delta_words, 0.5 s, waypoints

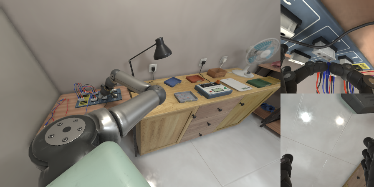R 481 557 -187, 0 100 0, -71 0 71, 126, tips 0 -75 145, 23 74 147, 0 74 147, -23 74 147. L -321 509 617, -54 78 32, -46 4 -89, 1, tips 0 12 130, 23 -78 145, 0 -7 132, -23 -78 145. Base. Head 45 38. Camera 552, 0 62 79, 100 0 0

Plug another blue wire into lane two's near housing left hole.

R right 0 tipaway 0 L near 1 tipaway 0 open 12t500504499i500484491m500492499r500484491 B500500500
